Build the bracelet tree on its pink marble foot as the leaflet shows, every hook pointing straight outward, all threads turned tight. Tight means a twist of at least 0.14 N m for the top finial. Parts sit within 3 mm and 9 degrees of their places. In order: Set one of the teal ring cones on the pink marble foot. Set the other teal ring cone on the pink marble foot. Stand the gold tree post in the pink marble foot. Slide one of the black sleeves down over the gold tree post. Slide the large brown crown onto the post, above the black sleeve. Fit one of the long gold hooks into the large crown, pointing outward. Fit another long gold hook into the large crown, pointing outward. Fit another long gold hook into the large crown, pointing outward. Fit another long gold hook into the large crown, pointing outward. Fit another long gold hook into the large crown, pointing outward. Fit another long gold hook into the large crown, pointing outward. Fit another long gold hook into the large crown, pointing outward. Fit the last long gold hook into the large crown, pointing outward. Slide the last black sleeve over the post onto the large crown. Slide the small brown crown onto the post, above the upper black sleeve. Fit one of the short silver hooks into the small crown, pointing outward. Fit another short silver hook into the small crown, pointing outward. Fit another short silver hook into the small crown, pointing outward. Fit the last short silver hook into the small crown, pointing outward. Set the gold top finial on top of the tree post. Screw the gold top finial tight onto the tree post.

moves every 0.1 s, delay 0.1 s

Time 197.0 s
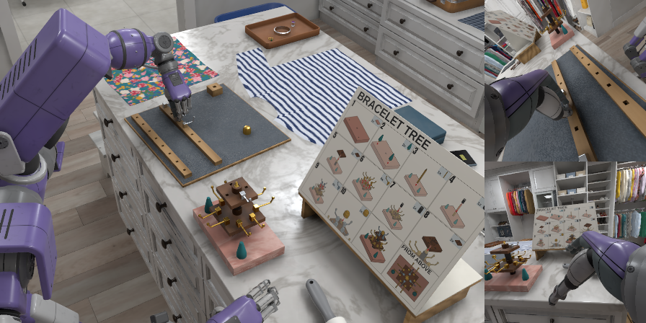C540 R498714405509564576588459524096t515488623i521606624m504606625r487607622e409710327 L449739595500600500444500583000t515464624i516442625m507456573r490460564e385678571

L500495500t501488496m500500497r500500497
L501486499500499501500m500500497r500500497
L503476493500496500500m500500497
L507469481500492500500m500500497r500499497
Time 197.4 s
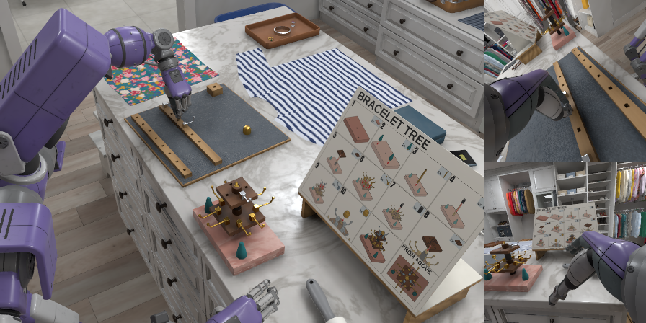C540 R498714405509564576588459524096t515488623i521606624m504606625r487607622e409710327 L450733593500600500442500581000t515464624i516442626m507456569r490460561e383677571

L512466468500488500500
L517466458500484500500m500500497r500499497
L520469452500481500500
L521472449500480500500m500500497r500499498e486503498
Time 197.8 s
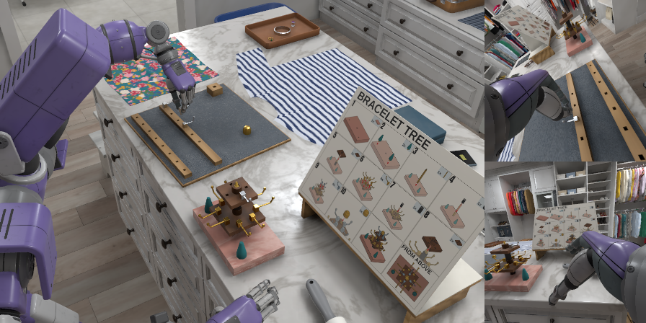C540 R498714405509564577588459524096t515488623i521606624m504606625r487607622e409710327 L457719577500600501425499566000t515464624i516442626m507456566r490459557e372676570

L521475447500479500500e493503499
L521477446500477500500
L522479446499476500500m500499499r500499499
L523481445499476500500
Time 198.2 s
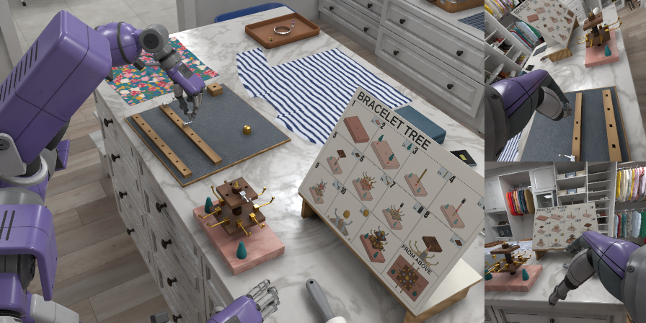C540 R498714405509564576588459524096t515488623i521606624m504606625r487607622e410710327 L466709554499600502407499538000t515464624i516442626m507455564r490458556e373676570

L522482446499476500500
L522484446500476500500e539485501
Re499498501 L523485445500476500500e549478497
L524486444499476500500e559474491
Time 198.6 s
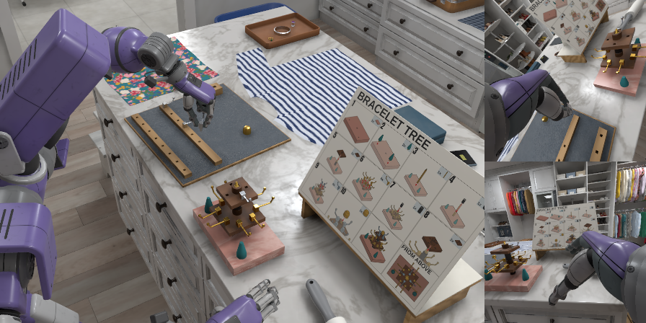C540 R498714405509564576588459524096t515488623i521606624m504606625r487607622e409709328 L475702530499600502400499503000t515464624i516442626m507455563r490457555e390670570

L523488444499476500500
L522488445500477500500
L523491444500479500500
L524494444500481500500e564474457
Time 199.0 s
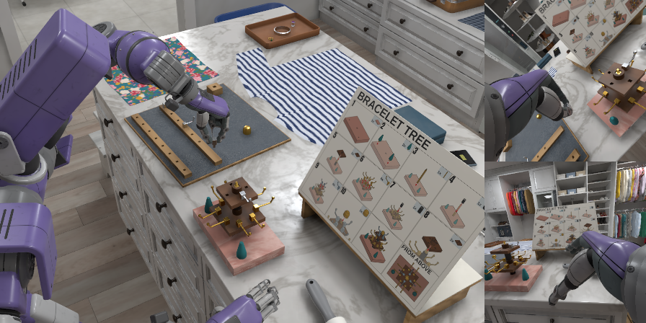C540 R498714405509564576588459524096t515488623i521606624m504606625r487607622e409709327 L485697506498600501405498470000t515464624i516442626m507455563r490457555e419659559

L522501446500483500500e557479453
L518508453500486500500e545489457
L513514467499490500500e532499467
L507515484499494500500e516503484
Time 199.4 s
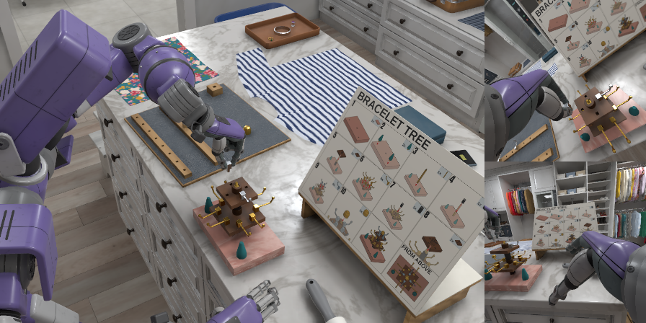C540 R498714405509564576588459524096t515488623i521606624m504606625r487607622e409710327 L493699485497600501413498450000t515464624i516442626m507455563r490457555e439653541

L502512496
L500505500500500499500
hold
hold
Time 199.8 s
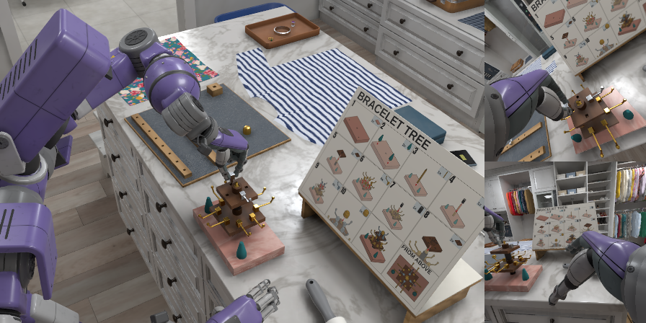C540 R498714405509564576588459524096t515488623i521606624m504606625r487607622e409710327 L493703484498600501414498448000t515464624i516442626m507455563r490457555e441654540

hold
hold
L499501499502499500500
L499503499505498498500
L499504498505498497500t502489497
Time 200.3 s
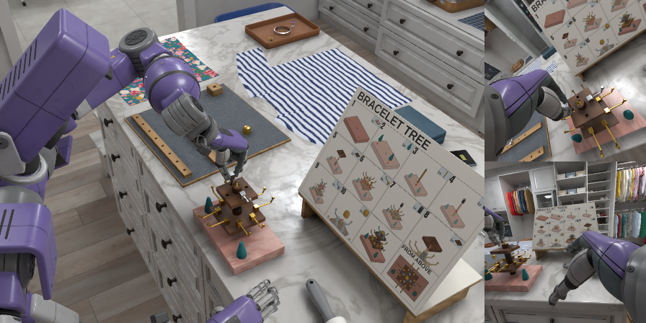C540 R498714405509564576588459524096t515488623i521606624m504606625r487607622e409710327 L493703484498600503415500448000t515464624i516442626m507455563r490457555e442654538

L499504499
L500504500
L500504501
L500504500
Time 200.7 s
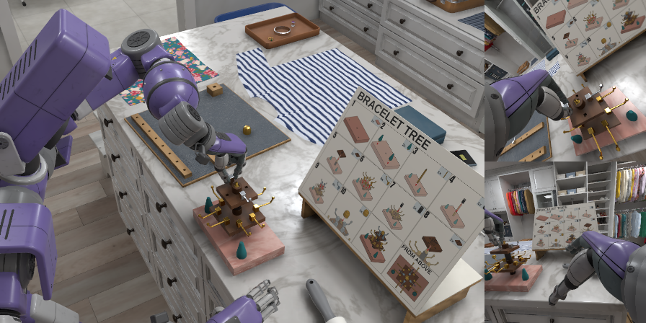C540 R498714405509564576588459524096t515488623i521606624m504606625r487607622e409710327 L493705484500600506416504447001t515464625i516442626m507455563r490457555e442655538

L500504500
L500504500499500500500
L499505501499500499500
L499504501499500499500
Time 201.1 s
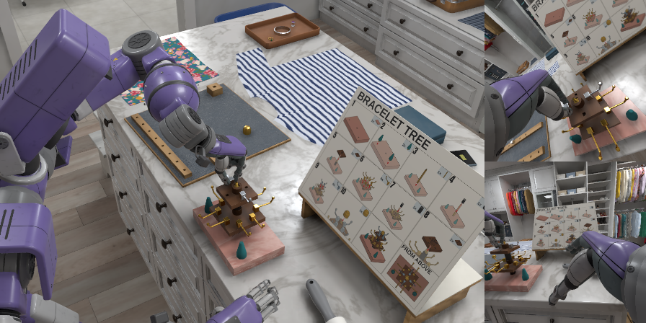C540 R498714405509564576588459524096t515488623i521606624m504606625r487607622e409710327 L493707484501600505416503447001t515464625i516442626m507455563r490457555e442656538

hold
hold
Lt501492497i501509497
Lt500497499i500503499
Lt500501500i500499500
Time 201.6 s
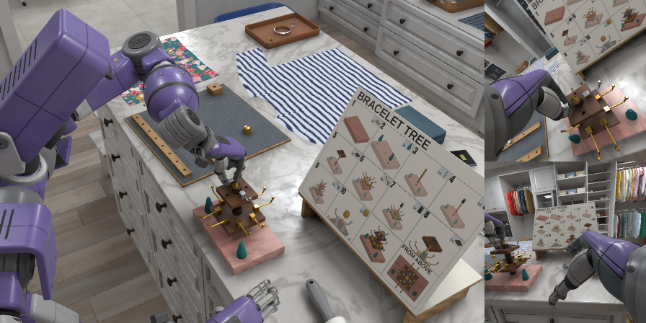C540 R498714405509564576588459524096t515488623i521606624m504606625r487607622e409710327 L493707484501600505416504447001t515464624i516442626m507455563r490457555e442656539

Lt500501500
Lt500502500i500498500
Lt500502500i500498500
Lt500505500i499495500m500500502r500501502
Lm500499504r500501505
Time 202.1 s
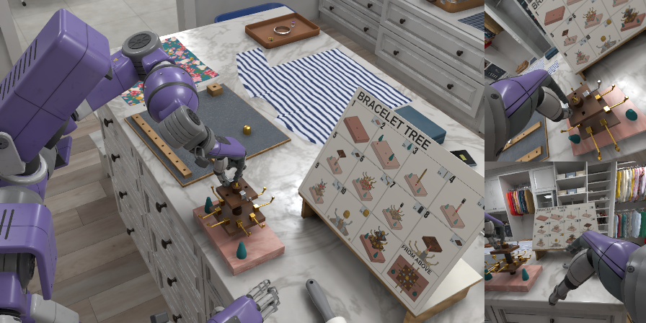C540 R498714405509564576588459524096t515488623i521606624m504606625r487607622e409710327 L493707484501600505416504447006t515467625i516439626m507455563r490457555e442656539

Lm499501505r500502507
Lm499502507r500502506
Lr500501505
L500499500m500501504
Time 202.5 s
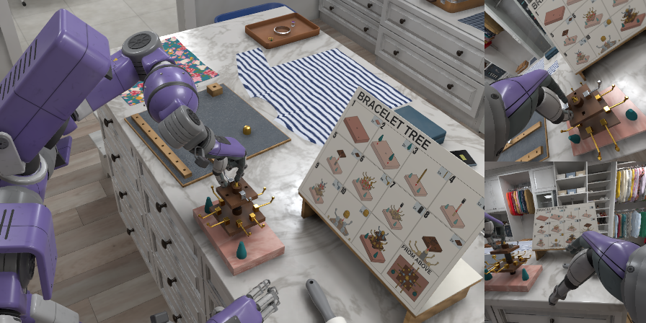C540 R498714405509564576588459524096t515488623i521606624m504606625r487607622e409710327 L493707484501600505416504447010t515471625i515435626m506457570r490460563e442656539

L500496500m500500502r500500502
L500490500500501500500m500500502
L499484503500502500500
L495480518500506500500
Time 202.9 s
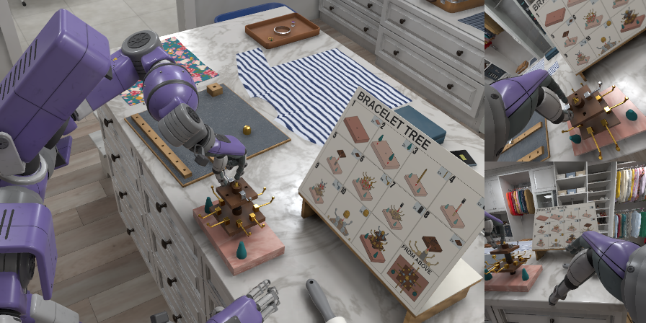C540 R498714405509564577588459524096t515488623i521606624m504606625r487607622e409710327 L493704484501600505415504447010t515471625i515435626m506457573r490460566e441655539

L490479534500511500500m500499501e465496535
L486486549499516500500e450506546
L483496556499519501500e440518549
L482504558499522501500e433527545
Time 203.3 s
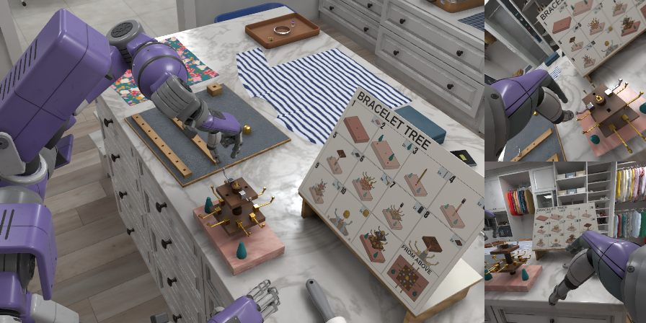C540 R498714405509564577588459524096t515488623i521606624m504606625r487607622e409710327 L488698501502600504407503464011t515471625i515435626m506456574r490460566e421658558

L482508557499524501500e431528535
L482511559500525501500e432528526
L481512558500526500500e437526516
L482514557500526500500e447521508
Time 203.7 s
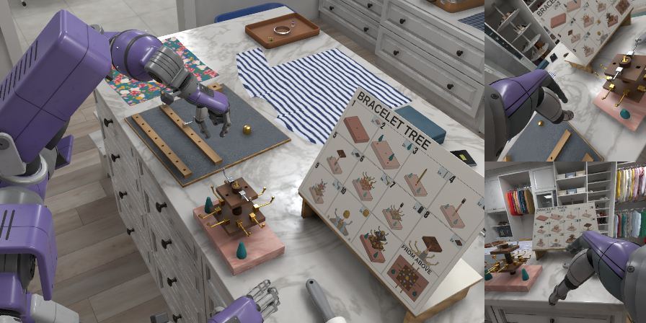C540 R498714405509564577588459524096t515488623i521606624m504606625r487607622e409710327 L481701526502600502400502500011t515471625i515435626m506456574r490460566e392669570

L482516557500527501500
L482517557500527501500
L481519556500527501500
L481520553500526501500
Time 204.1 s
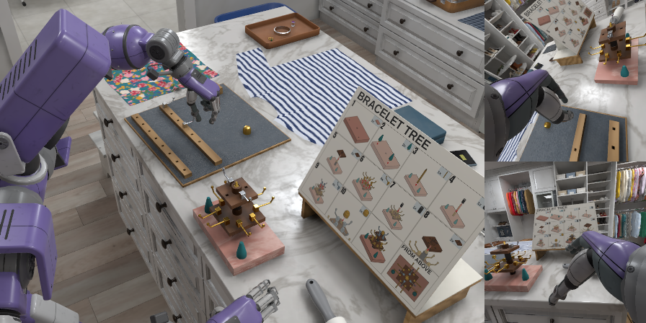C540 R498714405509564577588459524096t515488623i521606624m504606625r487607622e409710327 L473708551501600500407501538011t515471625i515435626m506456574r490460566e378675571

L481522554500526501500
L482524551501524500500
L481527550501522500500
L481530545501519501500
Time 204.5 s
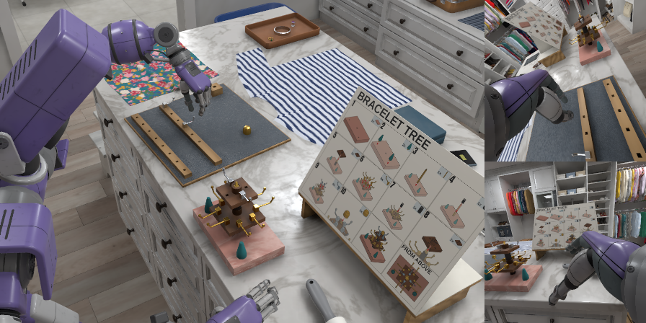C540 R498714405509564577588459524096t515488623i521606624m504606625r487607622e409710327 L465718573501600499427501569011t515471625i515435626m506456574r490460566e381676571

L482531537501516501500
L486525523501511501500
L491518511501507500500
L496509502
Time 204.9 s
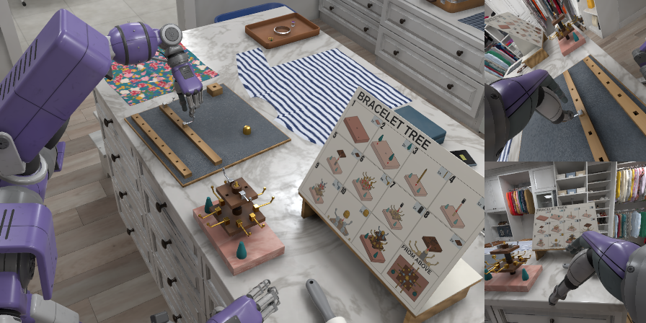C540 R498714405509564576588459524096t515488623i521606624m504606625r487607622e409710327 L458730587500600499443501582011t515471625i515435626m506456574r490460566e386677571

L499503500
hold
hold
L500500500
hold
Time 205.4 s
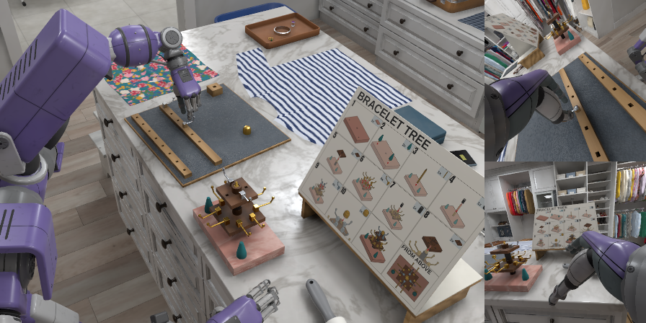C540 R498714405509564576588459524096t515488623i521606624m504606625r487607622e409710327 L457731587500600500444500583011t515471625i515435626m506456574r490460566e386677571

hold
Re500504502 L499505499
L498511499
L497514498
L496515497
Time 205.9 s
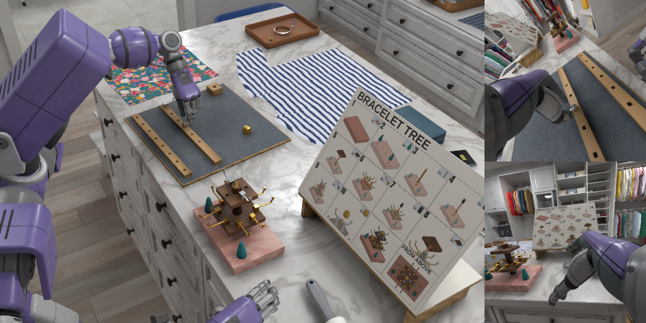C540 R498714405509564577588459524096t515488623i521606624m504606625r487607622e409711328 L457735587500600500444500583011t515471625i515435626m506456574r490460566e385678571

L496513497
L497509498
L499504499
hold
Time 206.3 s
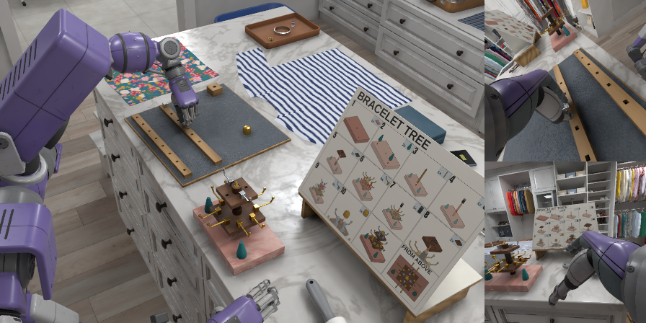C540 R498714405509564577588459524096t515488623i521606624m504606625r487607622e409711328 L455739586500600500444500583011t515471625i515435626m506456574r490460566e384678571

hold
hold
Lt500494500i501507500
hold
Lt500494500i501507500
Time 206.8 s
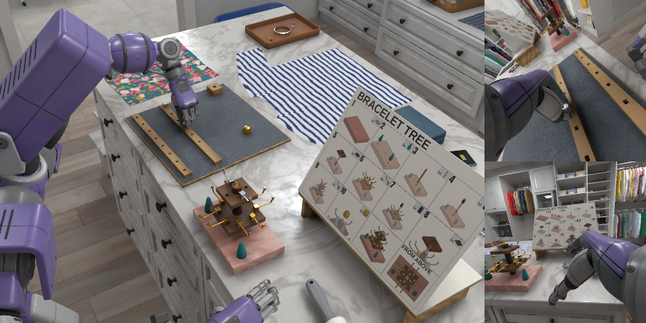C540 R498714405509564576588459524096t515488623i521606624m504606625r487607622e409711328 L455739586500600500444500583004t515467625i516440626m506456575r490460566e384678571

Lt500495500i501507500
Lt500499499i500503499
Lt500495498i501507497m500500499
Lt501490496i502511495m500500497r500500497
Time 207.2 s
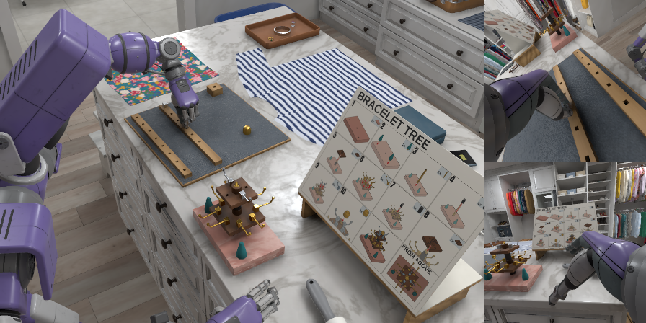C540 R498714405509564576588459524096t515488623i521606624m504606625r487607622e409711328 L455739586500600500444500583002t515466625i516442626m506456574r490460566e384678571

Lt501487496i502512496
L499495500i502512496m500500497r500500497
L500487500m500500497r500500497
L503477494t501489497m500500497
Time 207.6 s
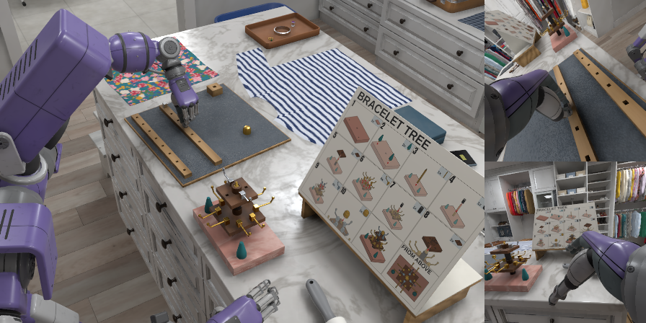C540 R498714405509564576588459524096t515488623i521606624m504606625r487607622e409711328 L455737586500600500444500583000t515464624i516442626m506456570r490460562e384678571

L508469484m500500497r500499497
L513466472500500501500
L518466461500501501500m500500497r500499497
L521470456
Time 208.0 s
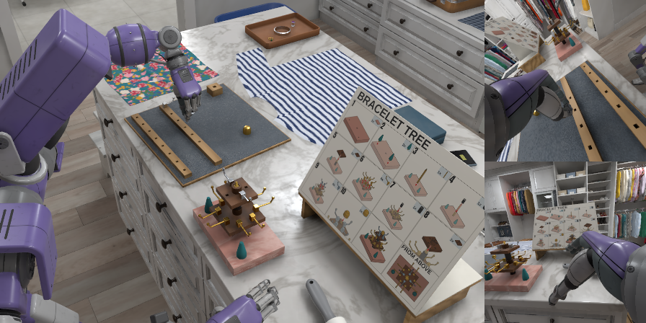C540 R498714405509564576588459524096t515488623i521606624m504606625r487607622e409711328 L461723574499600500445499583000t515465624i516442626m506456567r490459558e383676571

L522474454m500500497r500499498
L523475451500501500500
L522477450500501501500m500500497r500499499
L523479449e522493499
